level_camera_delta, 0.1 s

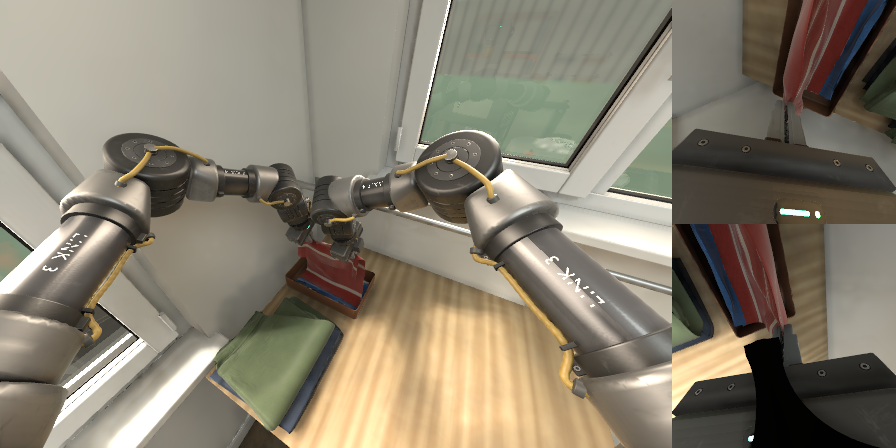R 50 514 487, 21 92 34, 44 -40 80, 3. L -89 519 564, 12 91 40, -44 40 -80, 2. Base. Head 3 39. Camera 745, 0 63 78, 100 0 0

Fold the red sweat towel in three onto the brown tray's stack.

R508515514503500499503 L508514513504500499498 B500500500
